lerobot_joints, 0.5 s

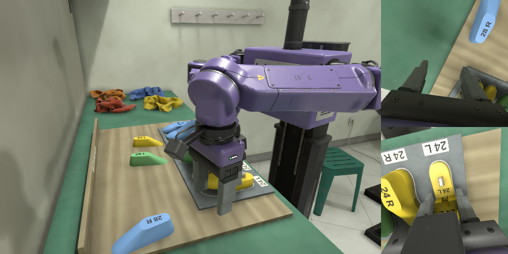R joints 89 -13 87 59 -46 -105 -63, 446 163 879, -17 5 -98, 23 97 1, 45. L joints 104 43 78 74 -44 -110 -114, 601 279 957, 0 0 -100, 1 -100 0, 64. Torso joints 696. Base. Camera 825 565 1249, -48 -79 -38, -86 52 1
{"right_j1.pos": 88.6, "right_j2.pos": -12.7, "right_j3.pos": 86.5, "right_j4.pos": 58.6, "right_j5.pos": -46.0, "right_j6.pos": -105.4, "right_j7.pos": -62.8, "right_grip.pos": 48, "left_j1.pos": 103.6, "left_j2.pos": 42.9, "left_j3.pos": 77.8, "left_j4.pos": 74.1, "left_j5.pos": -44.4, "left_j6.pos": -109.6, "left_j7.pos": -113.7, "left_grip.pos": 68, "t1.pos": 696.4, "forward.pos": 0.0, "left.pos": 0.0, "turn_left.pos": 0.0}

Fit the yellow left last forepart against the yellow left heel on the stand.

{"right_j1.pos": 86.4, "right_j2.pos": -13.2, "right_j3.pos": 84.7, "right_j4.pos": 57.5, "right_j5.pos": -48.5, "right_j6.pos": -102.5, "right_j7.pos": -65.0, "right_grip.pos": 37, "left_j1.pos": 103.5, "left_j2.pos": 42.8, "left_j3.pos": 77.8, "left_j4.pos": 73.9, "left_j5.pos": -44.4, "left_j6.pos": -109.6, "left_j7.pos": -113.8, "left_grip.pos": 68, "t1.pos": 696.3, "forward.pos": 0.0, "left.pos": 0.0, "turn_left.pos": 0.0}
